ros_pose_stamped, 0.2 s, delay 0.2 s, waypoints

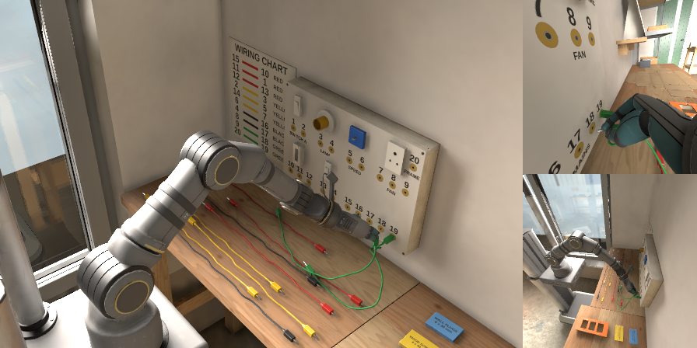R 660 -74 130, 77 -2 -64, -2 -100 0, 0, tips 4 39 101, 14 43 104, 6 38 53. Base. Camera -183 -690 993, 52 64 -57, 77 -63 0
pose: {position: {x: 0.6602, y: -0.0739, z: 0.1299}, orientation: {x: 0.905, y: -0.011, z: 0.426, w: 0.005}}
gripper: {position: 0.0000}
thumb: {thumb_x: 0.0039, thumb_y: 0.0392, thumb_z: 0.1010}
index: {index_x: 0.0141, index_y: 0.0434, index_z: 0.1042}
middle: {middle_x: 0.0057, middle_y: 0.0380, middle_z: 0.0531}
base: {forward: 0.0000, left: 0.0000, turn_left: 0.000}

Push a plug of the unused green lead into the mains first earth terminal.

pose: {position: {x: 0.6120, y: -0.0685, z: 0.1276}, orientation: {x: 0.905, y: -0.007, z: 0.425, w: 0.002}}
thumb: {thumb_x: 0.0148, thumb_y: 0.0514, thumb_z: 0.0964}
index: {index_x: 0.0172, index_y: 0.0273, index_z: 0.0962}
middle: {middle_x: 0.0057, middle_y: 0.0375, middle_z: 0.0536}
base: {forward: 0.0003, left: 0.0000, turn_left: 0.000}
